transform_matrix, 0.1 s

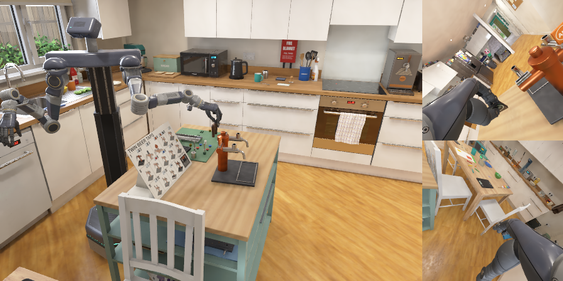R 330 -405 255, 0 0 -100, 100 0 0, 96, tips 15 -12 123, 21 106 124, 4 106 125, -13 107 122, -28 104 102. L 283 694 254, -2 41 -91, -40 -84 -37, 2, tips 15 -37 124, 24 -53 126, 6 -54 126, -10 -42 56, -22 -42 51. Base. Camera 1889 331 877, -89 18 -42, 20 98 0
right matrix: -0.001 1.000 -0.002 0.330 1.000 0.001 0.000 -0.405 0.000 -0.002 -1.000 0.255; gripper: 0.096; thumb: 0.015 -0.012 0.123; index: 0.021 0.106 0.124; middle: 0.004 0.106 0.125; ring: -0.013 0.107 0.122; little: -0.028 0.104 0.102
left matrix: 0.918 -0.395 -0.023 0.283 -0.352 -0.841 0.411 0.694 -0.182 -0.369 -0.911 0.254; gripper: 0.002; thumb: 0.015 -0.037 0.124; index: 0.024 -0.053 0.126; middle: 0.006 -0.054 0.126; ring: -0.010 -0.042 0.056; little: -0.022 -0.042 0.051
base: 0.000 0.000 0.000

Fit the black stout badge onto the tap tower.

right matrix: 0.000 1.000 -0.003 0.330 1.000 0.000 0.002 -0.405 0.002 -0.003 -1.000 0.255
left matrix: 0.922 -0.387 -0.026 0.332 -0.334 -0.824 0.458 0.696 -0.199 -0.414 -0.888 0.273; gripper: 0.000; thumb: 0.016 -0.047 0.121; index: 0.023 -0.047 0.124; middle: 0.006 -0.049 0.123; ring: -0.011 -0.042 0.057; little: -0.021 -0.042 0.051
